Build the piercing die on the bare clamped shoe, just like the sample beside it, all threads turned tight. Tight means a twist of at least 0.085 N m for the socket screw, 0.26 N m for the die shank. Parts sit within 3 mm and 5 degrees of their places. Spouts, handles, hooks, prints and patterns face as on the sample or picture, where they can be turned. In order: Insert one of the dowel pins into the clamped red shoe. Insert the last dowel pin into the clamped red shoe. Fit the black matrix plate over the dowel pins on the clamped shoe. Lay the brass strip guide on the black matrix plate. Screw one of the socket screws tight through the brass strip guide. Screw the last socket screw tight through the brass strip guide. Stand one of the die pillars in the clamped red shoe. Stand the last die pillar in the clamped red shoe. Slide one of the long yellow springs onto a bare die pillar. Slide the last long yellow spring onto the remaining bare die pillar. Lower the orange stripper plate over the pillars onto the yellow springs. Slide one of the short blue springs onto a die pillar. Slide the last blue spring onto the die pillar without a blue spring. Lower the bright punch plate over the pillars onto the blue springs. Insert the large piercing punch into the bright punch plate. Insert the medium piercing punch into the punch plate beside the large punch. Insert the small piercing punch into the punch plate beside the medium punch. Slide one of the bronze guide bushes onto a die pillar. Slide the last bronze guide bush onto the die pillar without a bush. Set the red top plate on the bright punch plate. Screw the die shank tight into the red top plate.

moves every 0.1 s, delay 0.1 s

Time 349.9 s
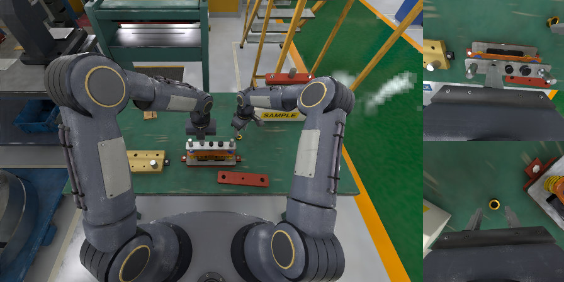C556 R536680383500600500430500429051e566574328 L490657353500600500600500500000e451548308 E500556

R500505498 L500495501501500500500
R499512498 L500491506502501500500
R499520498 L500495520504502500500
R499523499 L500504534506504499500
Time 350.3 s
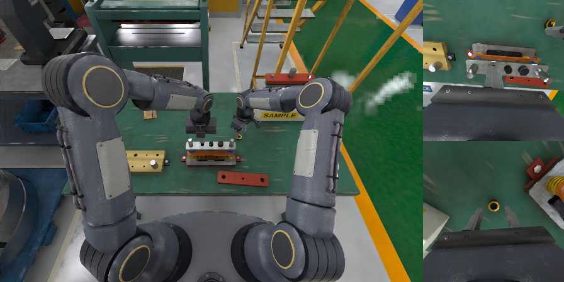C556 R535684383500600500430500429051e566577330 L490655357500600503600500499000e451548308 E500556

R500521500 L500513545508505499500
R499516499500500500460 L501518551510505499500
R499508499500500500460 L502519553510506500500
R499502499500500500460 L502520554510506499540
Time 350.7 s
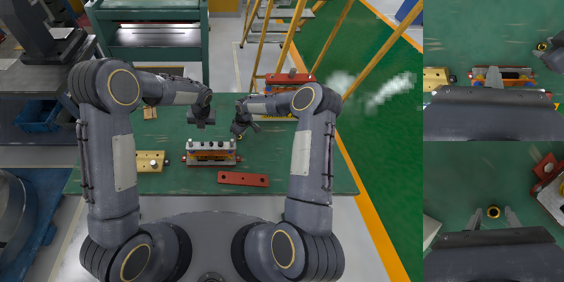C556 R535691383500600500430500429051e565580331 L491661374501599513600500492000e453553314 E500556

L501520554511506499540
L501520553511506498540
R500499498500500500460 L502519553511506498540
L501519553510506498540
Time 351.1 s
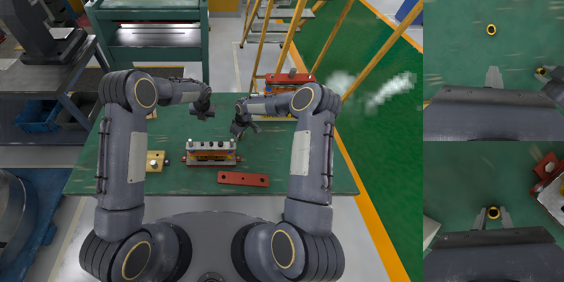C556 R535691383500600500430500429029e565581331 L491670399505596528598500483010e456569326 E500556

L502519551510506498540
L502518549510505498500
L501513537508504498500
L501508525506503499500
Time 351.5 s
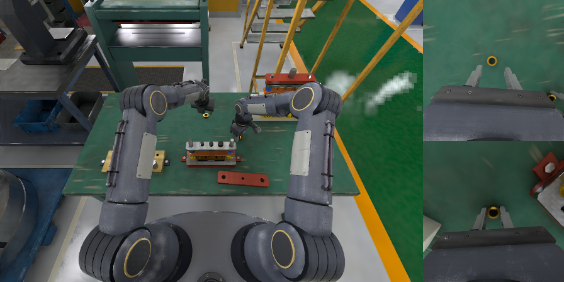C556 R535691382500600500430500429029e565581331 L492677417509592538597500476050e457582332 E500556

L501503511
L500501503
hold
hold
hold
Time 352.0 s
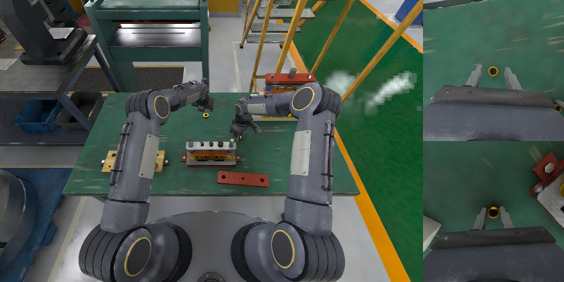C556 R535691382500600500430500429029e565581331 L492679422510591541597500474050e457588335 E500556

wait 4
R500492499
R499482499
R499470499 L499498498
R499463497
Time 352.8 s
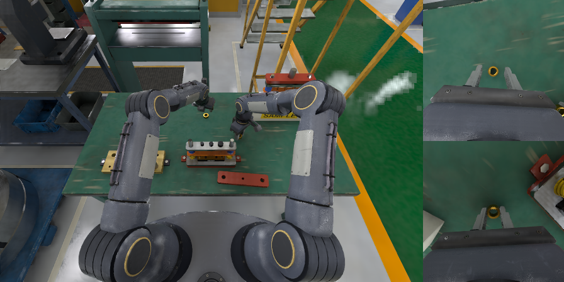C556 R535685382500600500430500429029e565577329 L492679422510591541597500474050e457588334 E500556

R498458495
R496457491
R495455488
R493455484
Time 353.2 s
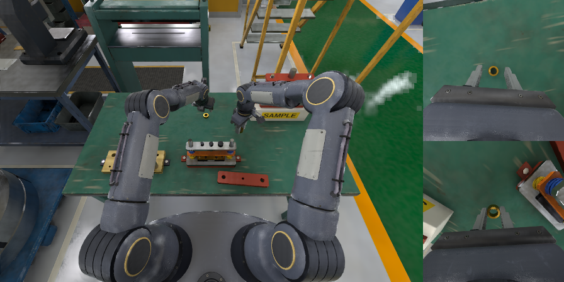C556 R534670380500600500430500429029e566569324 L492679422510591541597500474050e457588334 E500556

R490458478
R487461472
R484465464
R482470458e503476474
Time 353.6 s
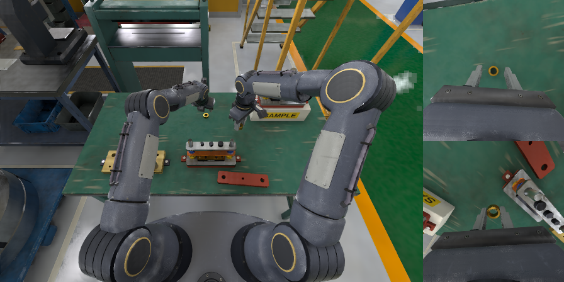C556 R530653371500600500430501429029e567556315 L492679422510591541597500474050e457588335 E500556

R481479457
R482487460
R487498472
R493506484
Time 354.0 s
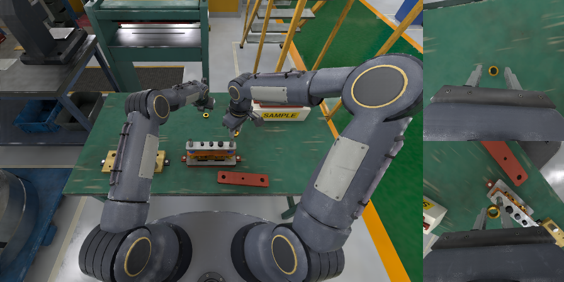C556 R522646354500600500430501429029e567546304 L492678422510591541597500474050e457588335 E500556

R498507493
hold
L500499499
hold
hold
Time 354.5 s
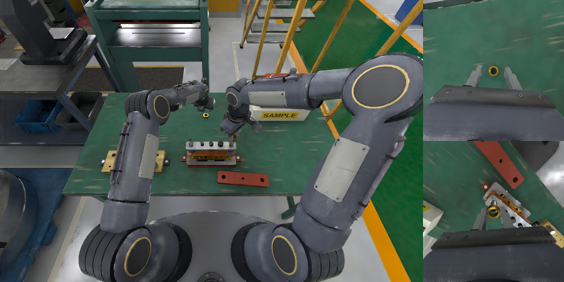C556 R521648352500600500430500429029e567546304 L492679422510591541597500474050e457588335 E500556

R499504500
R499509500
R499514500
R499516499
R500519498
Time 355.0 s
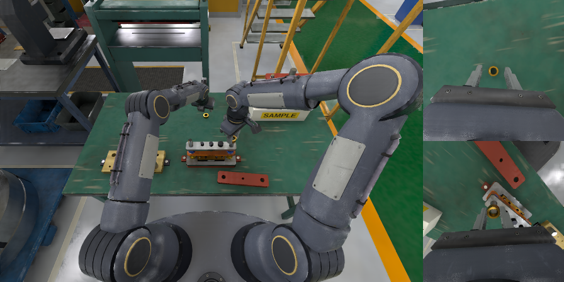C556 R521652352500600500430500429029e566548307 L492679422510591541597500474050e457588335 E500556

R500521498
R500518499
R500513499
hold
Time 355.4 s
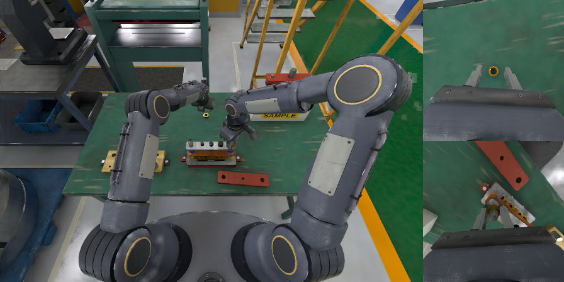C556 R521660352500600500430500429029e564551310 L492679422510591541597500474050e457588335 E500556

hold
hold
R500499499
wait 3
R500499499500500500512
hold
hold
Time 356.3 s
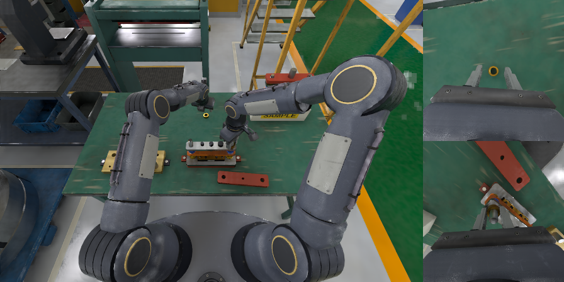C556 R521660352500600500430500429029e564551310 L492679422510591541597500474050e457588335 E500556

hold
hold
hold
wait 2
R500497499 L500502499
